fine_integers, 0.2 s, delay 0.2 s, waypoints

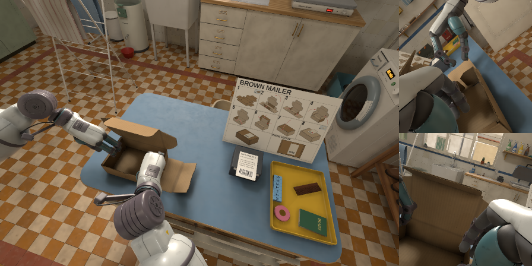R 685 -72 129, 27 31 -91, 96 -1 28, 20, tips 22 39 153, 30 79 154, 6 80 154. L 718 132 110, 12 -11 -99, -3 99 -11, 50, tips 21 -23 153, 30 -93 154, 6 -93 154. Base. Camera 443 -298 730, 60 14 -79, 28 -96 5
68538,-7165,12868,-21167,-21949,-6629,2038,2183,3857,15260,2972,7908,15398,586,7963,15414,71802,13215,11009,-575,30137,-1683,4970,2132,-2302,15268,3016,-9344,15422,604,-9280,15403,0,0,0

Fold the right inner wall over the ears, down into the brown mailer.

73232,-12283,13648,-18567,-18633,-6826,2407,2085,3551,15267,2971,8019,15429,586,8067,15432,71153,7570,10726,-7061,27822,-1034,4985,2142,-2287,15270,3012,-9286,15419,606,-9287,15399,-28,-1,-2
